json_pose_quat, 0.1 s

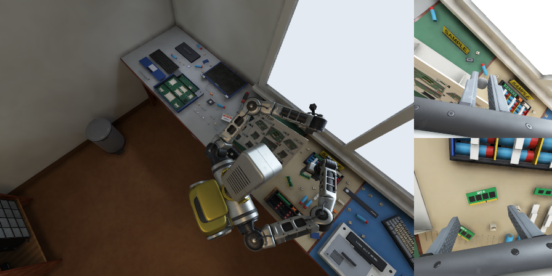R 549 -61 78, -1 1 -100, 63 -78 -1, 83. L 550 166 326, 38 31 -87, 77 -63 11, 18. Base. Camera -107 -108 1268, 13 39 -91, 93 -36 -2
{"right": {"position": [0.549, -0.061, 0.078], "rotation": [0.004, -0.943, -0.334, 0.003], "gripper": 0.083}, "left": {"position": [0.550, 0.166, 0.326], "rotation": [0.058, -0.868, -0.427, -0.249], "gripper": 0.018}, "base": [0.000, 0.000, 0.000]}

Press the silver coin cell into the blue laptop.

{"right": {"position": [0.561, -0.052, 0.063], "rotation": [0.002, -0.942, -0.334, -0.001]}, "left": {"position": [0.544, 0.224, 0.336], "rotation": [0.067, -0.863, -0.424, -0.266], "gripper": 0.000}}
